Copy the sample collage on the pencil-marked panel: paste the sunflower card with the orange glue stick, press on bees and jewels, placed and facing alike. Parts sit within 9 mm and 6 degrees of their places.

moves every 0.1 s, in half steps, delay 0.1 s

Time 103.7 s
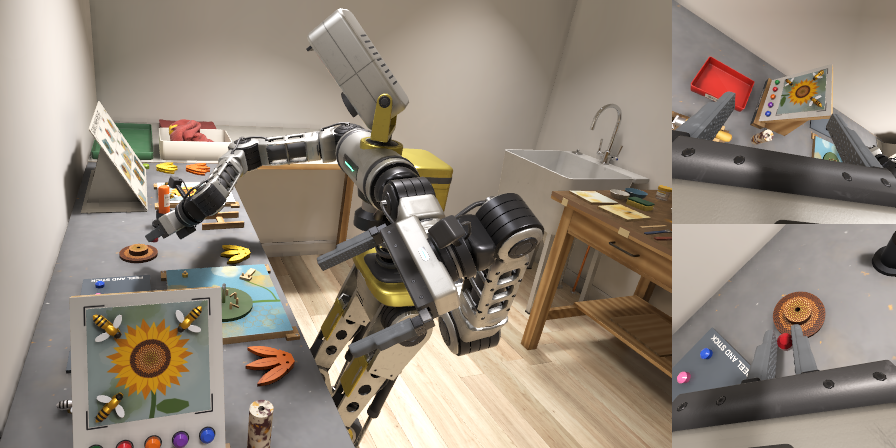C524 R398642540429564528537500593019e446599593 L508576374415551488464459584110e567608419

R514488614502522500500
R514490614502522500500
R516492613500522500500
R516492611500524500500
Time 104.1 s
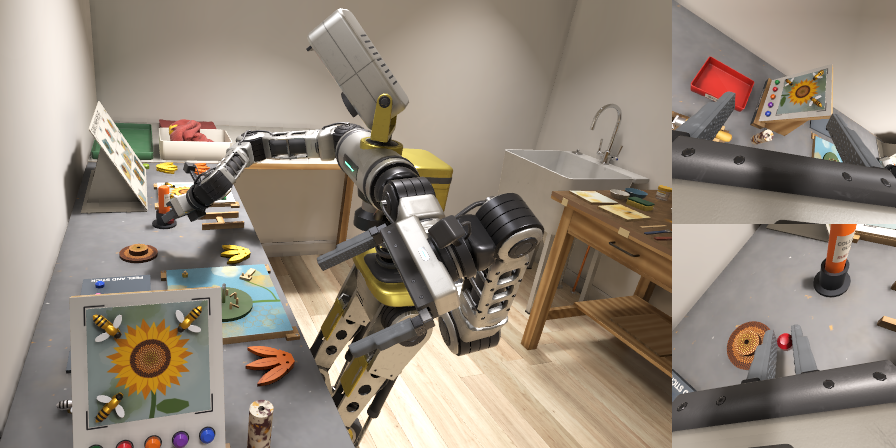C524 R401639564434564540552500586019e448598611 L508576374415551488464459584110e567608419

R516494611500524500500
R516496611501522498500
R516496611502522500500e536480574
R516498611500522500500e541482571
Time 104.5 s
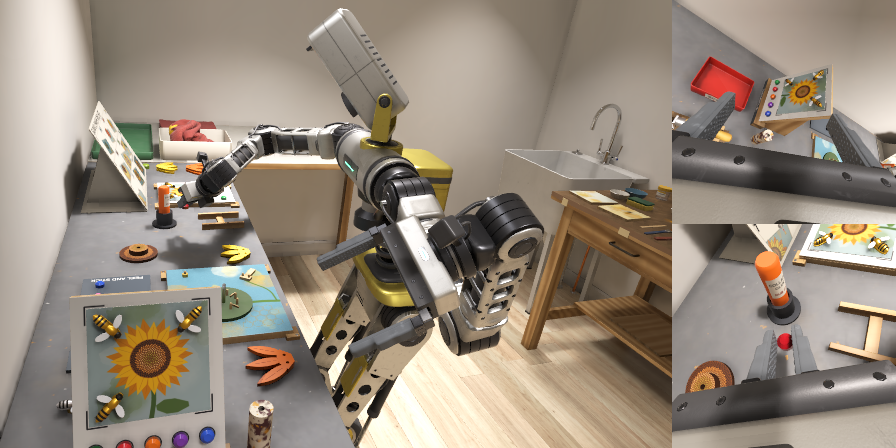C524 R405638588442564550565500576019e454596628 L508576374415551488464459584110e567608419

R515502609500522500500
R515506609500522500500
R516506611500522500500
R516510611500522500500
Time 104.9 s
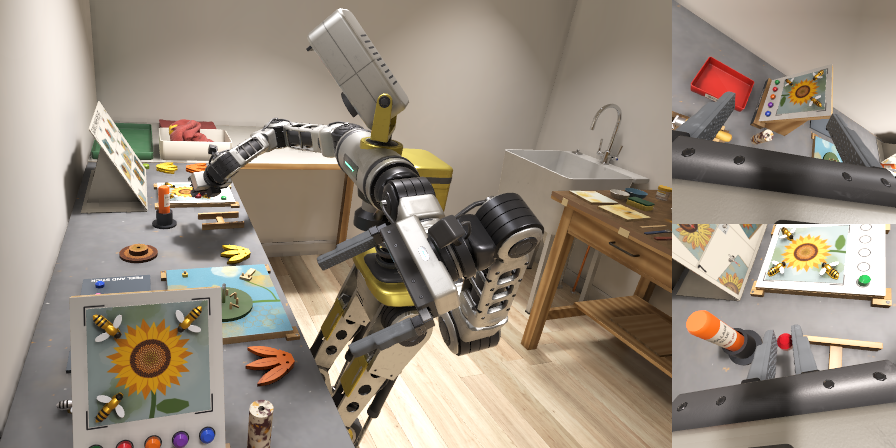C524 R408639612451564559577500564019e464593643 L508576374415551488464459584110e567608419

R515514609500522500500
R517516607500522500500
R517516609500520500500
R517516609500520500500
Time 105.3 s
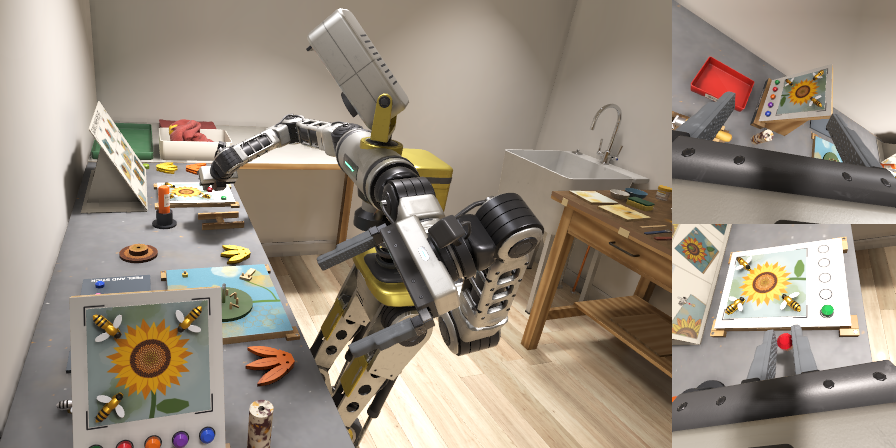C524 R412642636461565566586500551019e476590654 L508576374415551488464459584110e567608419

R517518607502522500500
R515522599502520500500
R514528587500516500500
R509538555500510500500
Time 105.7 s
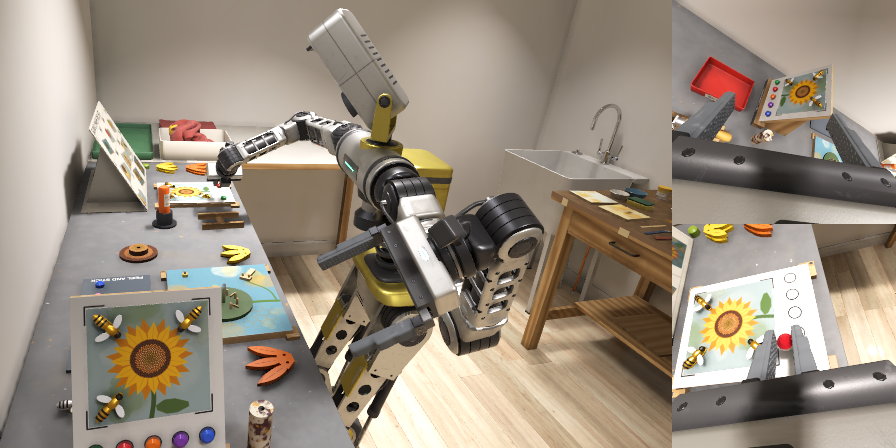C524 R415646659472564571593500537019e485588660 L508576374415551488464459584110e567608419

R503544522500506500500
R501542504
R500532500
R500518500
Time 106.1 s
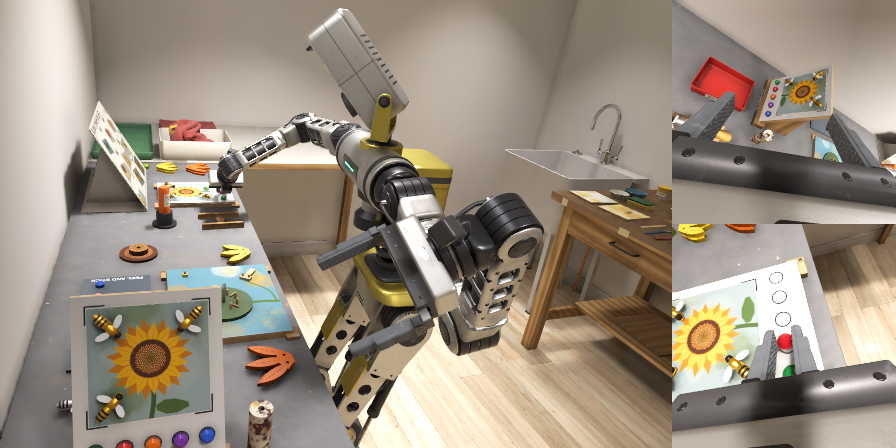C524 R416655664474564572594500533019e485589660 L508576374415551488464459584110e567608419

R500506498500500500510
R500502498498500500507
hold
R500498500500500500500
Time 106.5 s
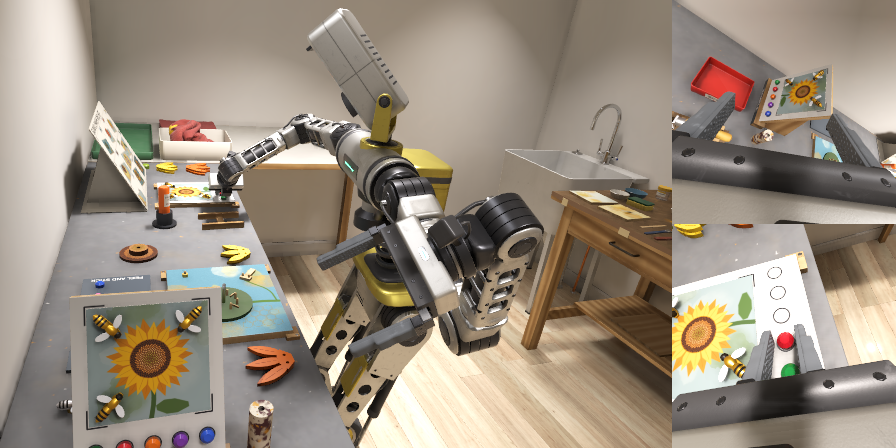C524 R416656664474564572594500533026e485590659 L508576374415551488464459584110e567608419

R500496500
R500484500
R500470500
R500474500
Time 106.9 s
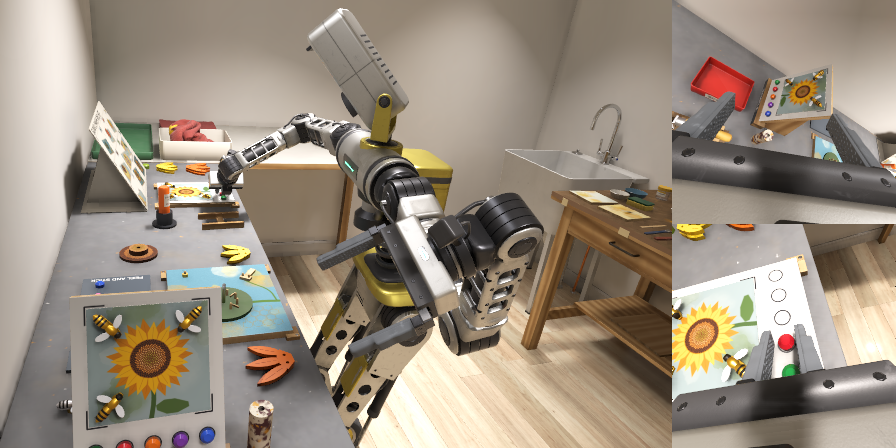C524 R416654664474564572594500533026e485589660 L508576374415551488464459584110e567608419

hold
R500500498
R500500498500500500474
hold
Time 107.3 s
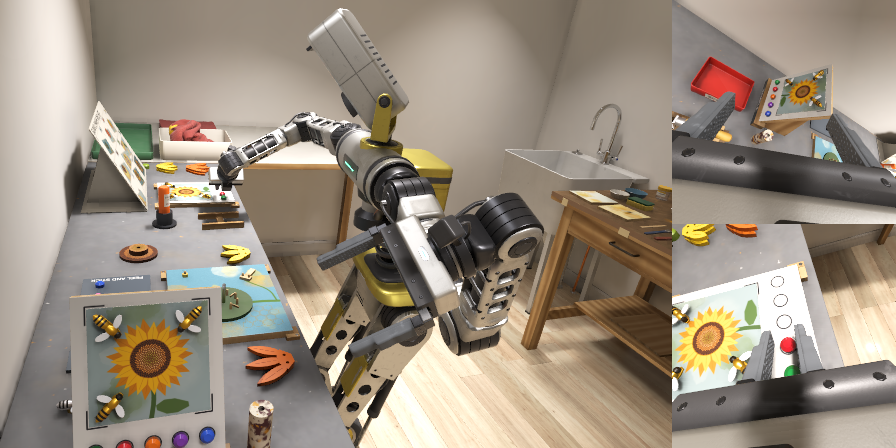C524 R416652664474564572594500533026e486589660 L508576374415551488464459584110e567608419

R500500500
hold
R500502500
R500514500
R500526500
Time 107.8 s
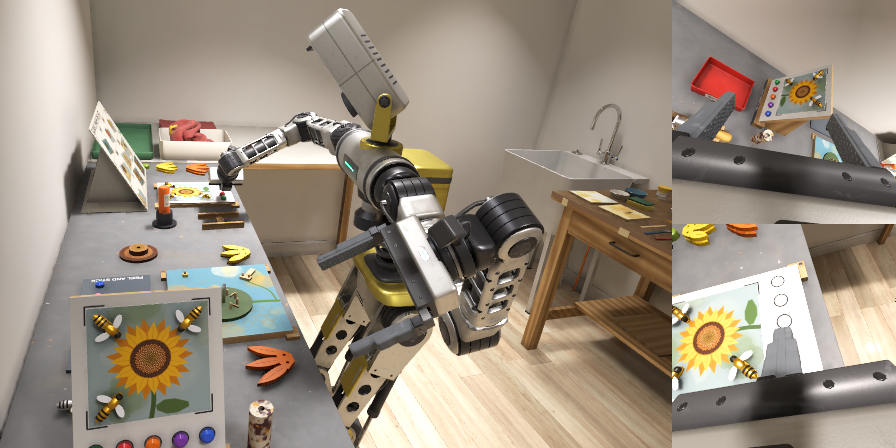C524 R416652663474564572594500533000e486589660 L508576374415551488464459584110e567608419

R500520500
hold
hold
hold
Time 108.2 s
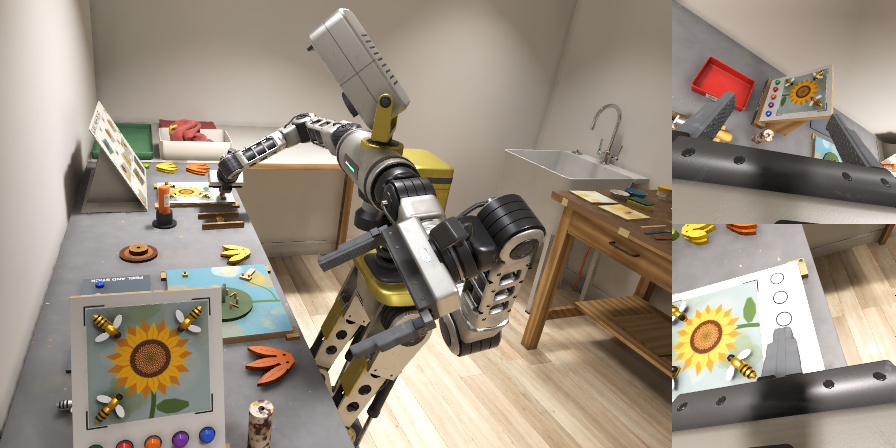C524 R416653663474563573594501533000e485589660 L508576374415551488464459584110e567608419

R501480496497498497500
R499450486497494497540
R491438453500484500540
R486454413500474502540e486492495
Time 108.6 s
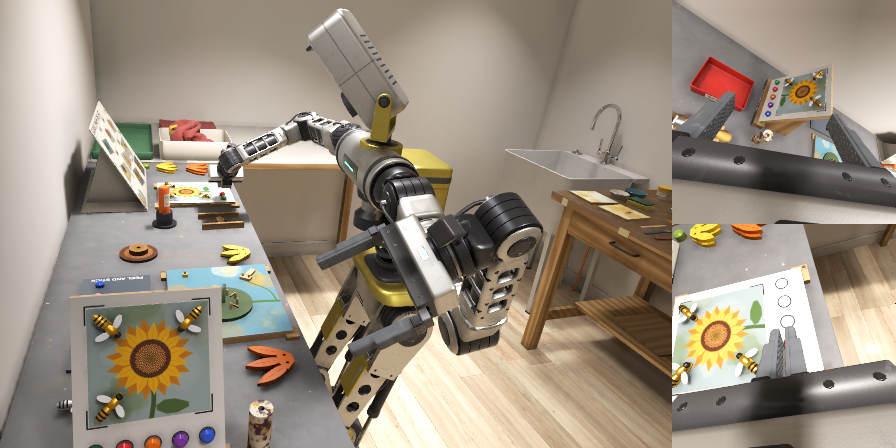C524 R416647661472564571593500536021e487588661 L508576374415551488464459584110e567608419

R481472392500470502510
R480482388500468502500
R481490385500468500500
R481492385500468502500
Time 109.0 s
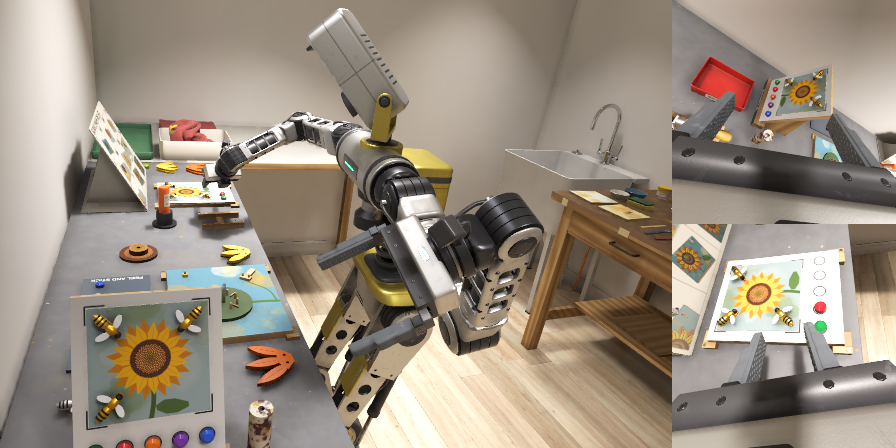C524 R412641638456564563582501557046e482588658 L508576374415551488464459584110e567608419

R481492385500466502500
R483494385500466502500e452510462
R481496385500466502500
R481496383500466502500
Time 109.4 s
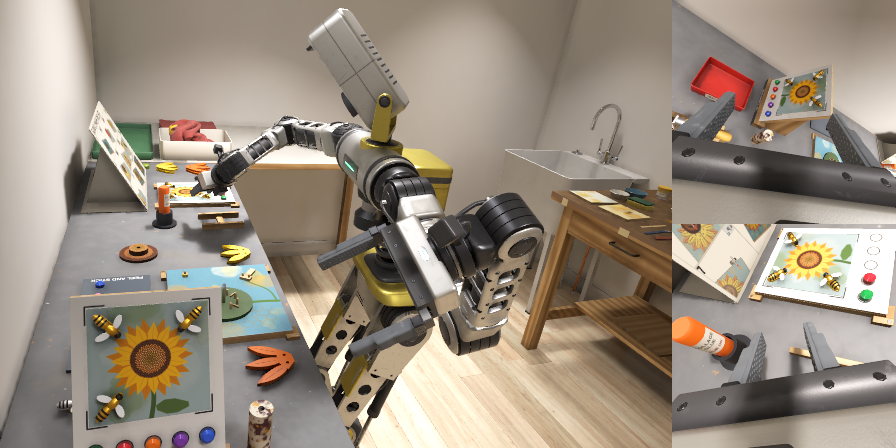C524 R408640613441563550566501575046e472591651 L508576374415551488464459584110e567608419

R483498383500468500500
R483500383500468500500
R483500383500466502500
R483502383500466502500
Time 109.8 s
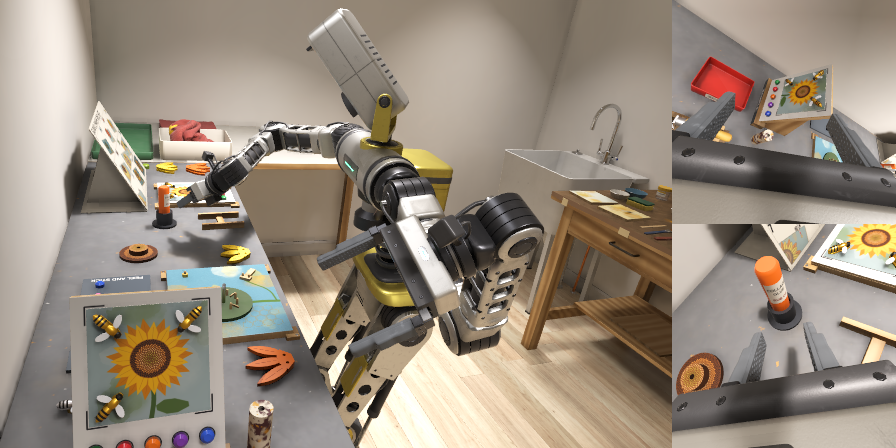C524 R404639587430562535545501589046e461595639 L508576374415551488464459584110e567608419

R485504384500466502500
R485504382499466502500e467504438
R485506382498466500500
R485506382500466500500
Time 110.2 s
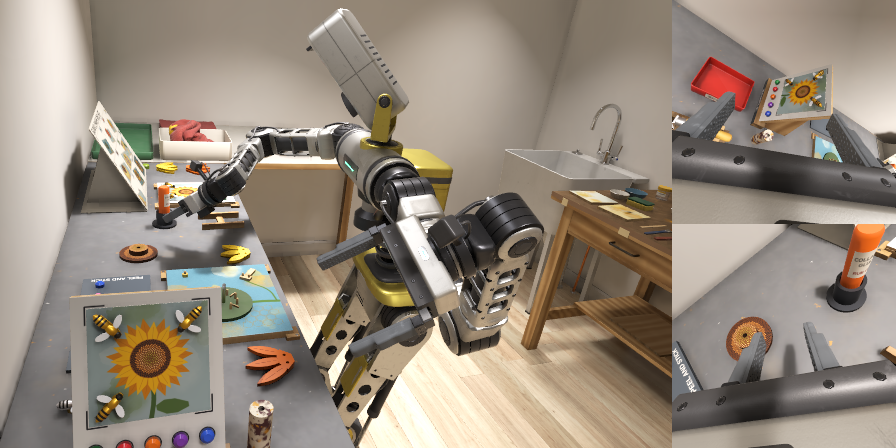C524 R401640562422561516521502598046e453597626 L508576374415551488464459584110e567608419

R487508384500466502500
R487510384500466502500
R487510384500466502500
R489510381500466502500
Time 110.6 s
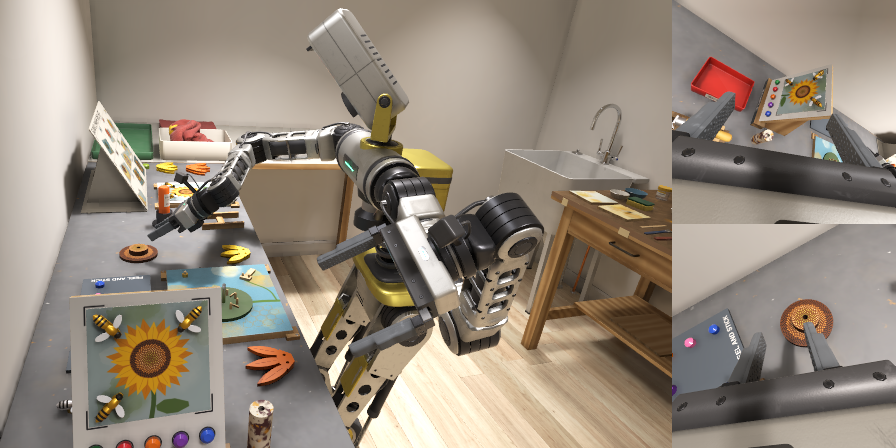C524 R398642536420561497496501600046e448598611 L508576374415551488464459584110e567608419

R489512383498468500500
R489514383498468500500
R489516383500466502500
R489516383500466502500
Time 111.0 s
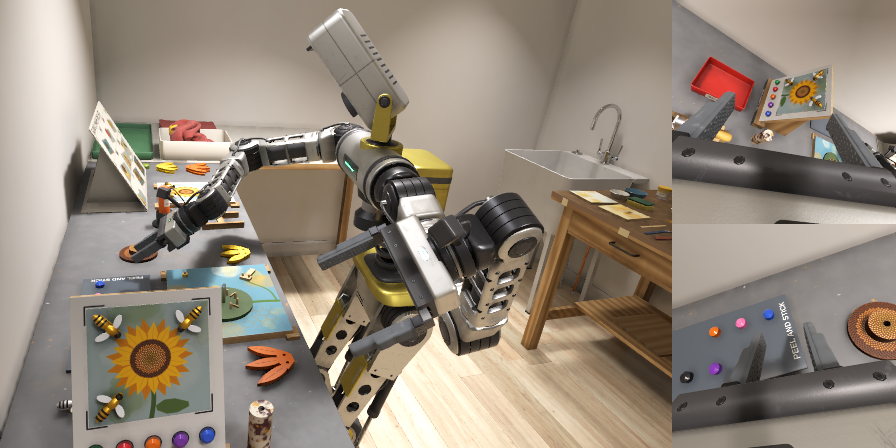C524 R395645511423560477472501596046e446600596 L508576374415551488464459584110e567608419

R490518385500466500500
R490518387500468500500
R491516399499470502500
R494514419499476502500
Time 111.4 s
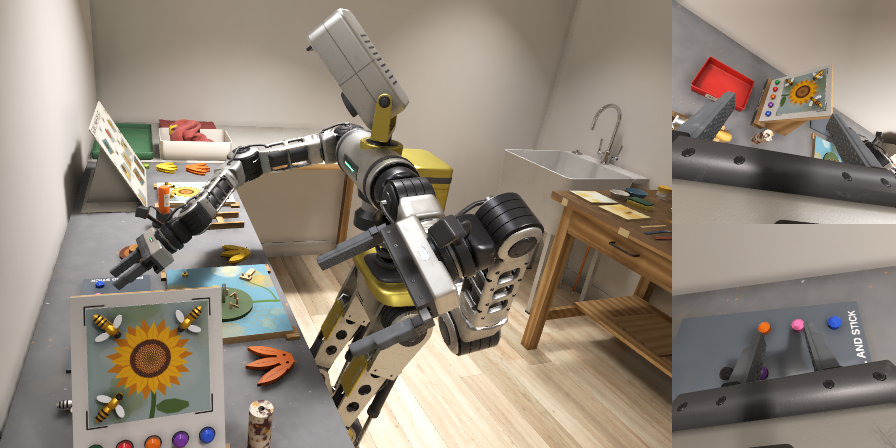C524 R393648486430559460450500587046e448601579 L508576374415551488464459584110e567608419

R496508456500486500500
hold
R498500500
hold
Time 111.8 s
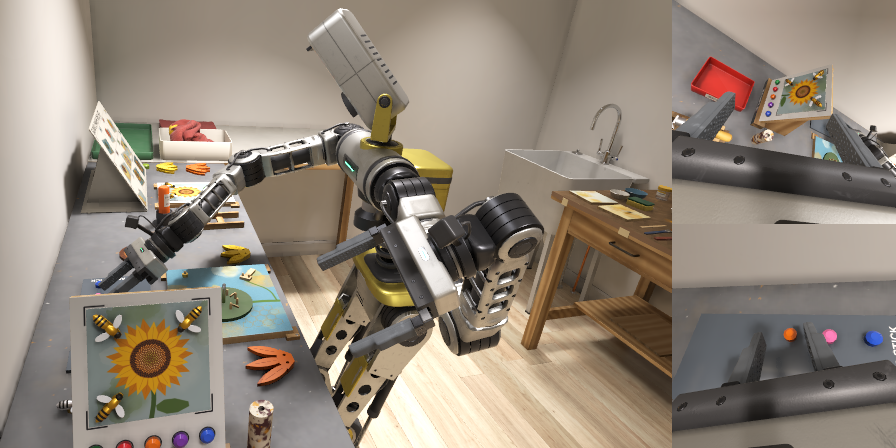C524 R393650478434559454442500582046e451601570 L508576374415551488464459584110e567608419

hold
R484520493498500500490
R471538488
R474542487
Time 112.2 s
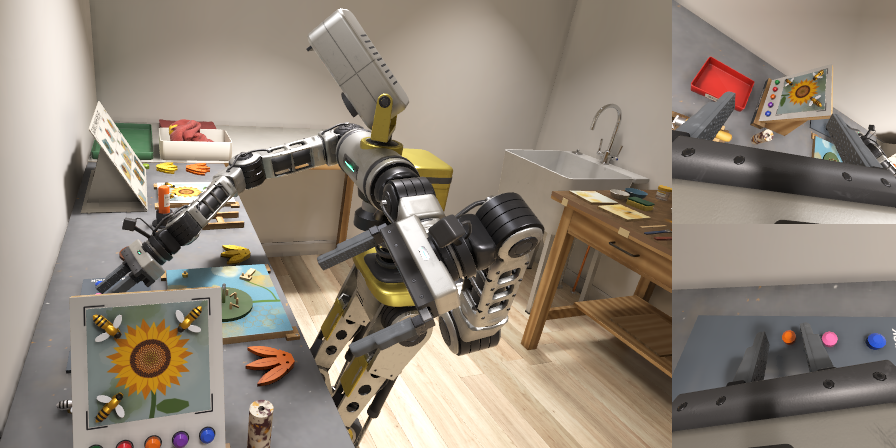C524 R390652477434559453443500582036e451602569 L508576374415551488464459584110e567608419

R484534491
R493520496
hold
hold
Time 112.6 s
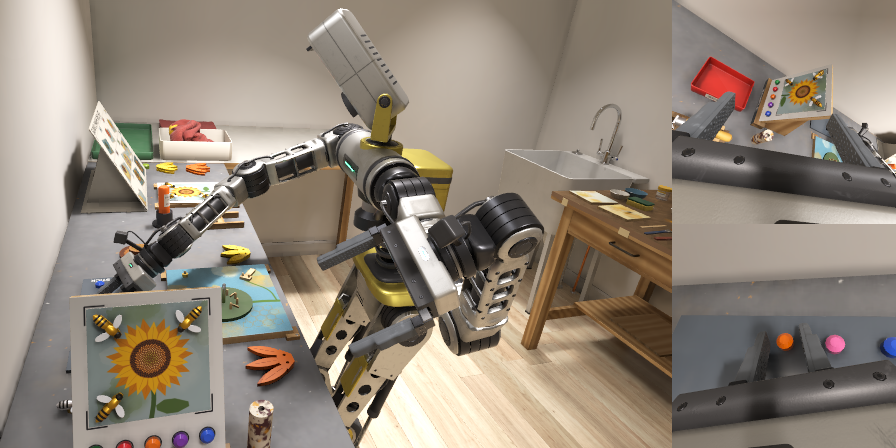C524 R387658475434559453442500582036e455605562 L508576374415551488464459584110e567608419

R500500500500500500464
hold
hold
hold
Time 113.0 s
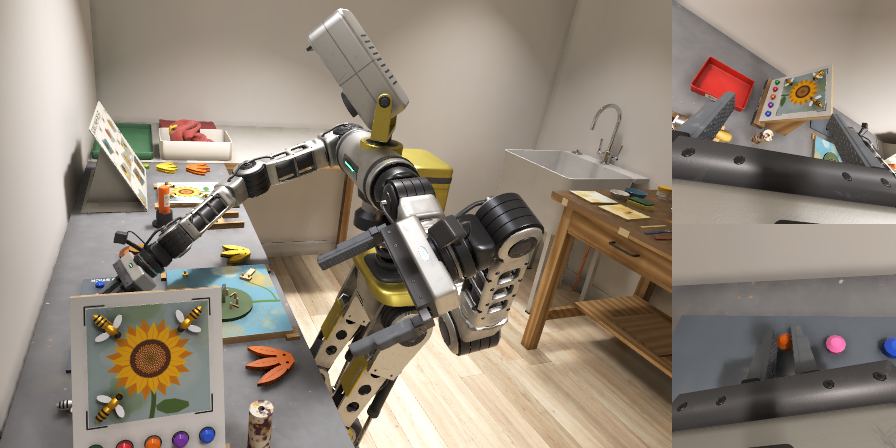C524 R387658475434558453442500582019e455605562 L508576374415551488464459584110e567608419

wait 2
R502468508500502500500
R501440522502508500500
R503440557502518500500e467466561
R506456589500526500500e465472580
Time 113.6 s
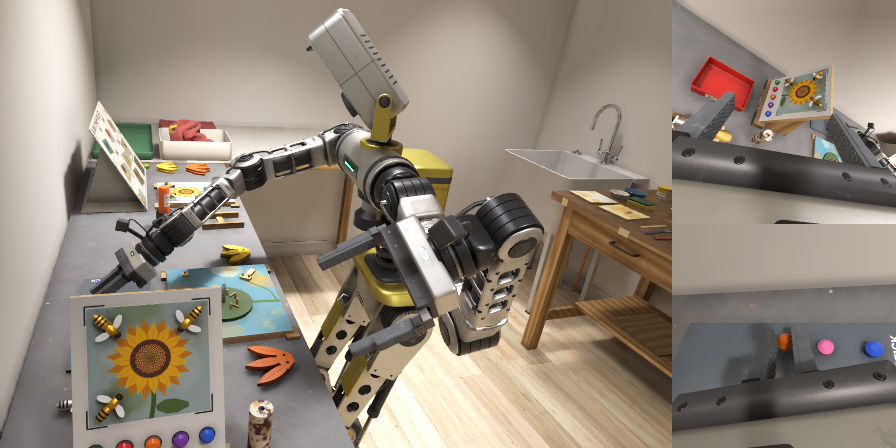C524 R387650478432559456446500584019e453602566 L508576374415551488464459584110e567608419

R507470609500532500500
R508480615500536500500
R510484615500536500500
R511488617500536500500
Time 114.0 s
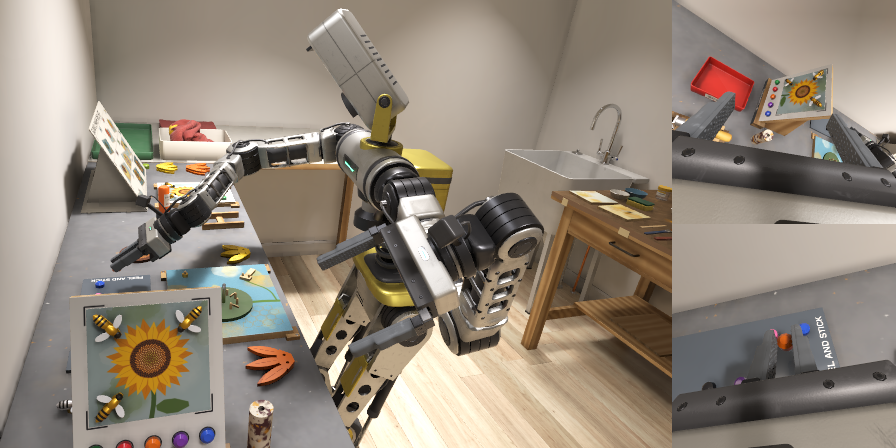C524 R389644502423558473467500595019e447598583 L508576374415551488464459584110e567608419

R509488617500536500500
R509490617500536498500
R511490617501536498500
R513492618502536500500
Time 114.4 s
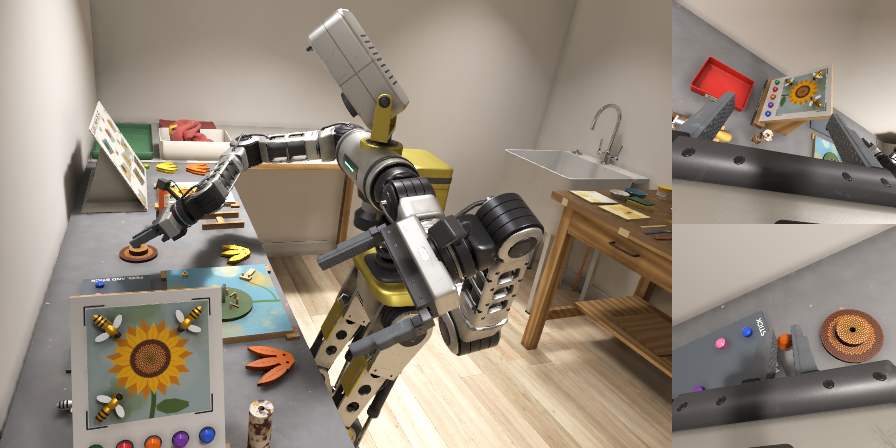C524 R392641526419559494493501600019e446598599 L508576374415551488464459584110e567608419

R513494618500536500500
R511494619500536500500
R513494618502536500500
R515496618502536500500e518492558
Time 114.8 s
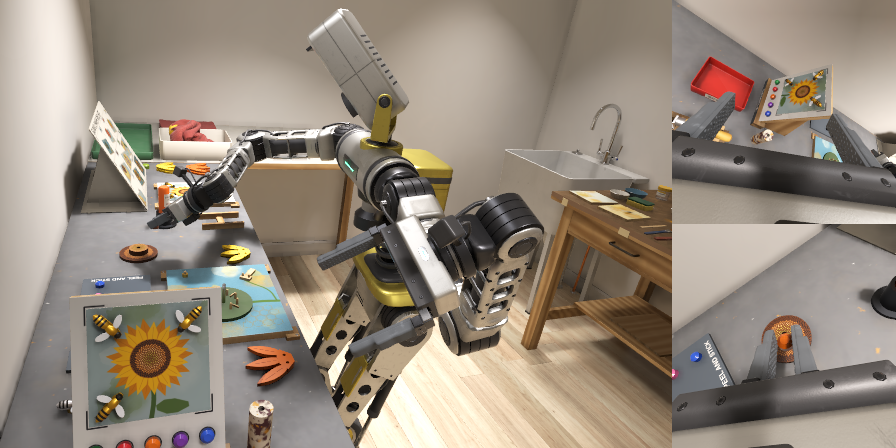C524 R395639552420559515518500598019e448597613 L508576374415551488464459584110e567608419

R515498616500538500500e519490557
R515498616500538500500
R515498616500536498500
R515500618500536498500
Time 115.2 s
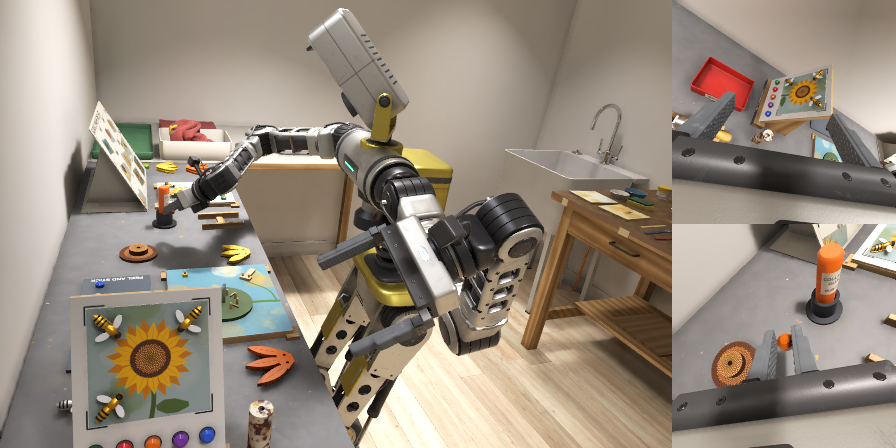C524 R398638577427559536544500590019e453596625 L508576374415551488464459584110e567608419

R517502615502536500500
R517502615502534500500
R518504613500534500500
R518506613500536500500
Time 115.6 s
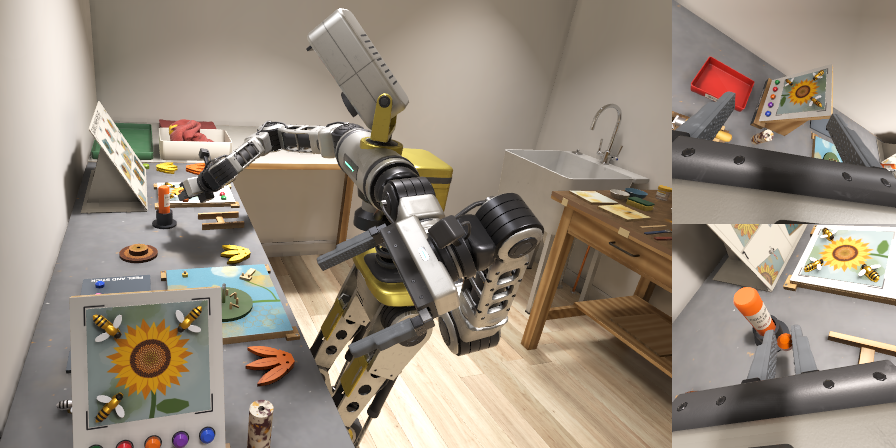C524 R401638602439559553566500575019e460595637 L508576374415551488464459584110e567608419

R518508613500536500500
R518510613500536500500
R518512613500534500500
R518512611500534500500e534484533
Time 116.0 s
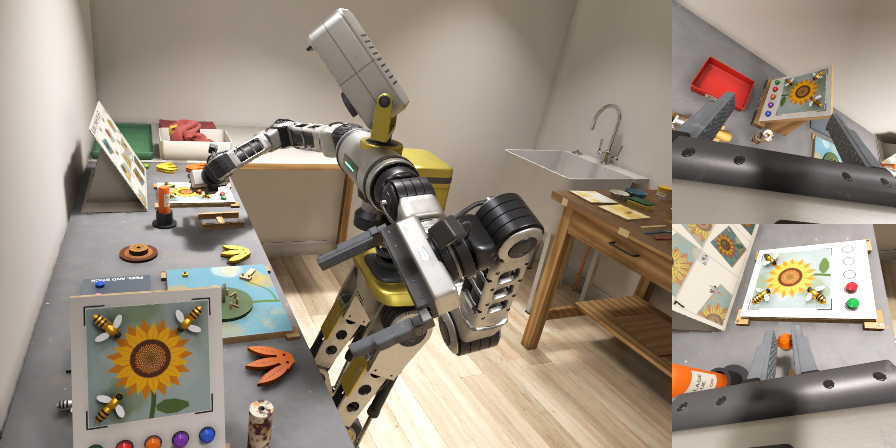C524 R405640626455559567583500555018e468593647 L508576374415551488464459584110e567608419

R520514610500534500500
R520514610500534500500
R520514610502534500500
R519514608500534500500
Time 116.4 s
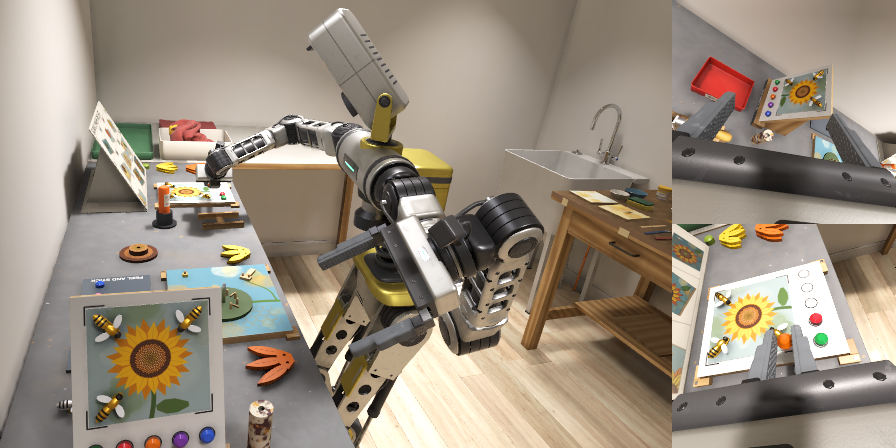C524 R410643651474559577595500532018e475591654 L508576374415551488464459584110e567608419

R517518601500532500500
R517524589500528500500
R511536555500518500500
R505544523500508500500
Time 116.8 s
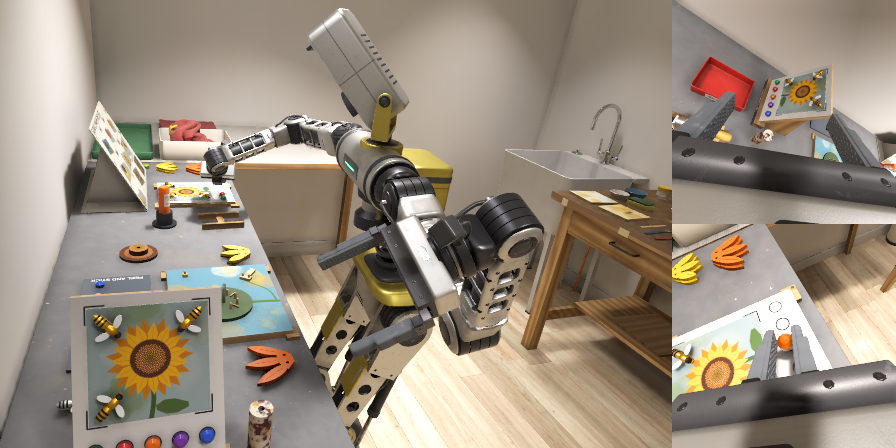C524 R413648671492559580600500510018e479591656 L508576374415551488464459584110e567608419

R501542504
R500534500
R500518498
R500506498500500500510
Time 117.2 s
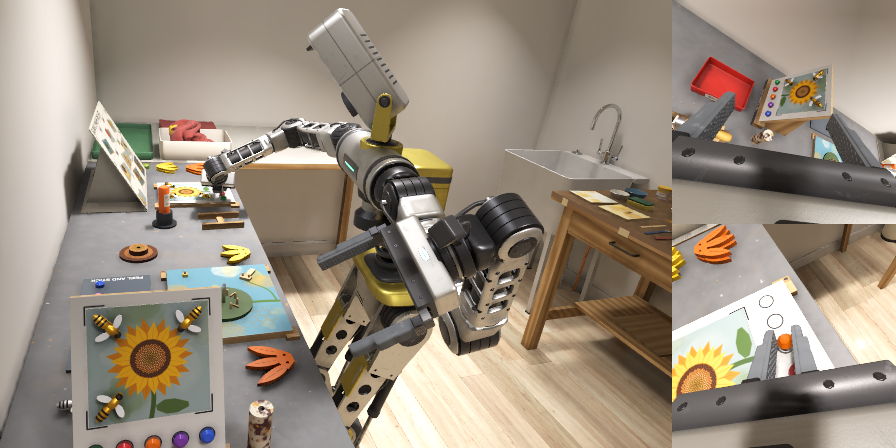C524 R414656673493558581600500508019e478593655 L508576374415551488464459584110e567608419

R500504498500500500508
hold
hold
R500498500
R500484500
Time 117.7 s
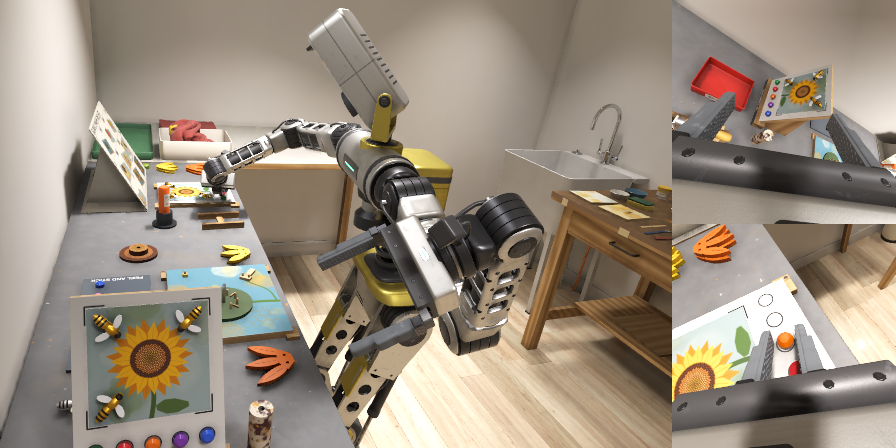C524 R414656673493558581600500508027e477594654 L508576374415551488464459584110e567608419

R500468500
R500474498
R500490498
hold
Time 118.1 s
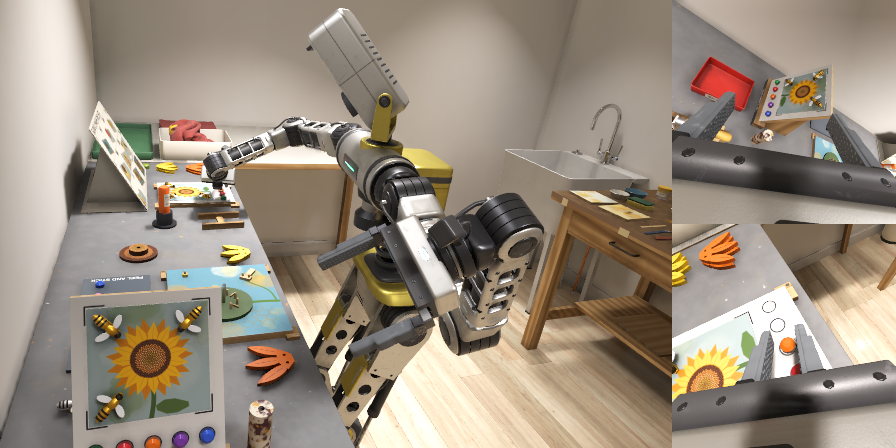C524 R414652672493558581600500508027e478592655 L508576374415551488464459584110e567608419

hold
R500500500500500500474
hold
hold
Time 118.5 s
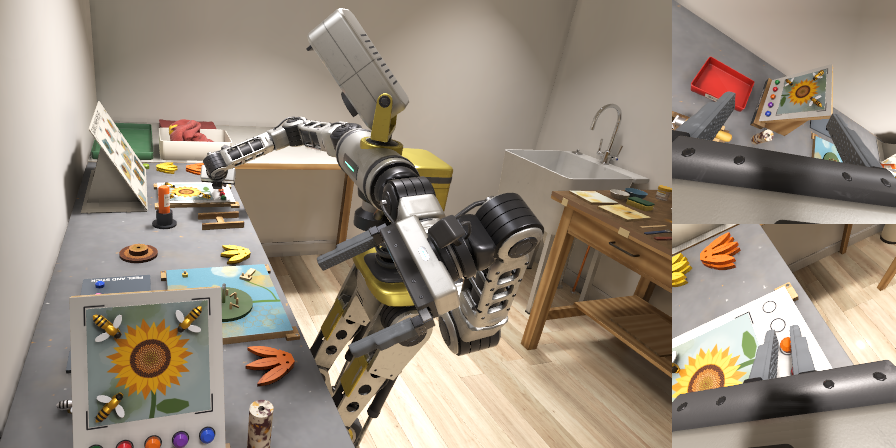C524 R414652672493558581600500508000e478592655 L508576374415551488464459584110e567608419

hold
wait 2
R500512500
R500524500
R500520500
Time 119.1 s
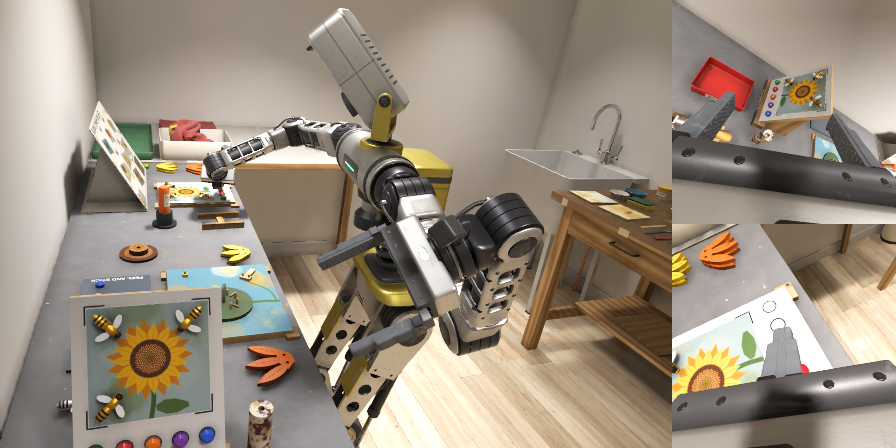C524 R414653672493559581600500508000e478593655 L508576374415551488464459584110e567608419

hold
hold
hold
R501480494
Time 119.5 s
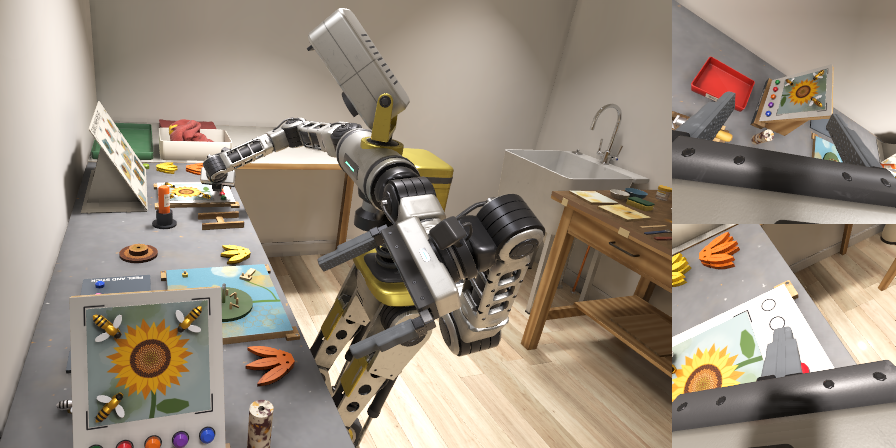C524 R414653672493557582600501508000e478593655 L508577374415551488464459584110e567608419

R500450484495494497540
R495438452498482499540
R494454413500470498540
R491472391500464498500e488488494
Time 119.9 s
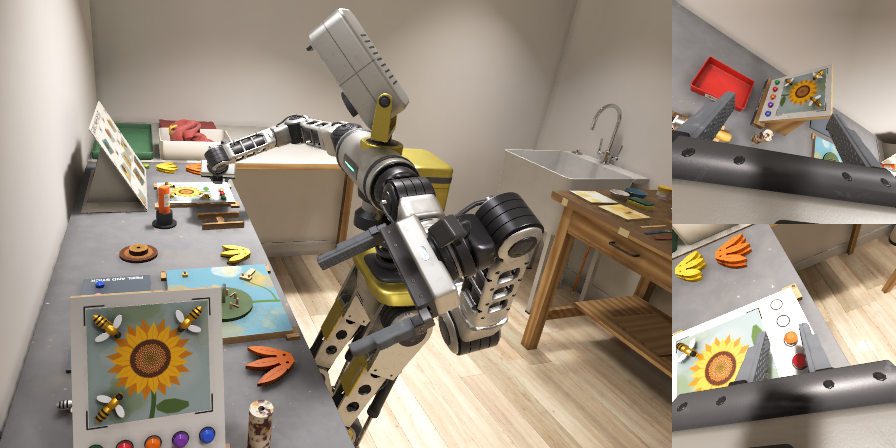C524 R413644665486559580599500517046e479591656 L508576374415551488464459584110e567608419

R492484387500464498500e481496488
R492488387500464500500
R494492384500462500500
R494494384498462499500
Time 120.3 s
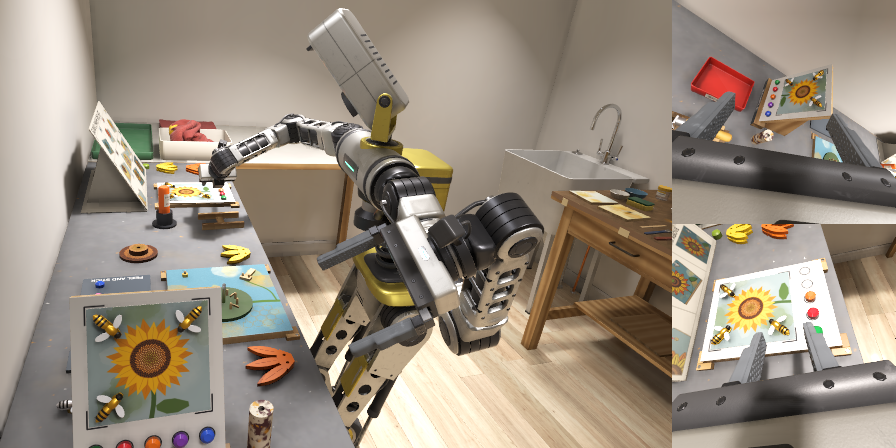C524 R411640640466559573590499543045e476590654 L508576374415551488464459584110e567608419

R494494384498462499500
R493494382500462498500
R493496382500462498500
R493498382500462498500e456506453
